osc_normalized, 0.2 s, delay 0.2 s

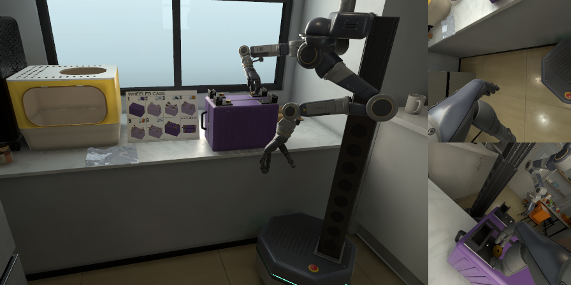R 481 -235 964, -2 0 -100, -79 61 2, 29, tips 15 25 124, 24 69 125, 6 69 125, -10 40 66, -21 39 59. L 128 305 812, -44 26 -86, -90 -4 44, 96, tips 15 12 123, 21 -106 124, 4 -106 125, -13 -107 122, -28 -104 102. Base. Camera -150 1357 1392, 44 -80 -41, -87 -50 3

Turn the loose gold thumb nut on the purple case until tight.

[0.001, 0.002, -0.007, -0.002, 0.002, -0.185, 0.58, 0.000, 0.000, 0.000, 0.000, 0.003, 0.001, 0.000, 0.005, 0.001, 0.000, 0.000, 0.000, 0.000, 0.000, 0.000, 0.000, 0.000, 0.000, 0.000, 0.000, 0.000, -1.00, 0.000, 0.000, 0.000, 0.000, 0.000, 0.000, 0.000, 0.000, 0.000, 0.000, 0.000, 0.000, 0.000, 0.000, 0.000, 0.000, 0.000, 0.000]
